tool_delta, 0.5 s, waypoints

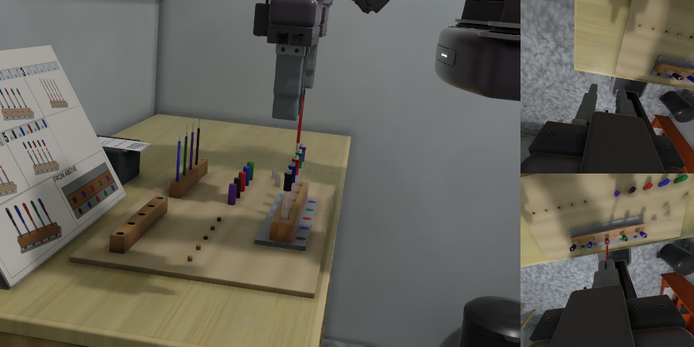R 83 116 1071, 0 100 0, 17 0 99, 1. L 43 113 755, 0 100 0, 17 0 99, 34. Base. Camera 369, 2 25 97, 100 -9 0

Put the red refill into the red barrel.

R500500544500500500499 B500500500
